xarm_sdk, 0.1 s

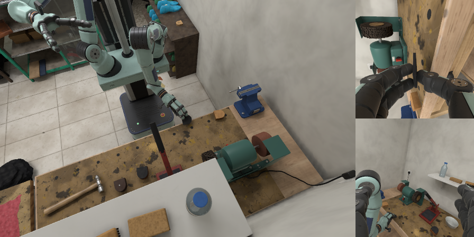R 337 -202 571, 76 65 -7, 65 -75 13, 152, tips 0 -92 177, 15 90 178, -15 90 178. L 608 192 47, 88 37 -28, -26 -11 -96, 1, tips 0 13 176, 15 -11 178, -15 -11 178. Camera 1141 -20 1081, -45 15 -88, 36 93 -3
right.set_servo_cartesian([337.1, -202.0, 570.7, 117.6, -81.5, 103.0])
right.set_gripper_position(850)
right.move_thumb(0.0, -91.8, 176.7)
right.move_index(15.2, 90.1, 178.2)
right.move_middle(-15.2, 90.1, 178.2)
left.set_servo_cartesian([607.9, 192.1, 46.5, -106.3, -0.2, -67.2])
left.set_gripper_position(8)
left.move_thumb(0.0, 13.2, 175.8)
left.move_index(15.2, -10.7, 178.2)
left.move_middle(-15.2, -10.8, 178.2)

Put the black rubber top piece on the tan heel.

right.set_servo_cartesian([336.8, -201.7, 570.9, 117.8, -81.5, 102.8])
left.set_servo_cartesian([612.6, 218.0, 77.9, -109.3, -0.2, -66.2])
left.set_gripper_position(0)
left.move_thumb(0.0, 7.0, 173.8)
left.move_index(15.2, -4.4, 175.8)
left.move_middle(-15.2, -4.5, 175.8)
